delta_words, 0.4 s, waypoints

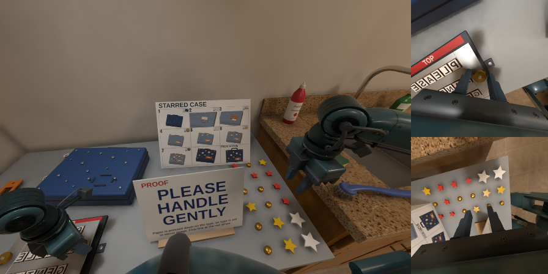R 244 343 230, 0 100 0, 15 0 -99, 35. L -345 484 128, 1 100 0, 83 0 -56, 37. Base. Camera 537, 0 62 78, 100 0 0

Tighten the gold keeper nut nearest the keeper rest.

L left 6 up 19 near 2 ccw 6 B500500500
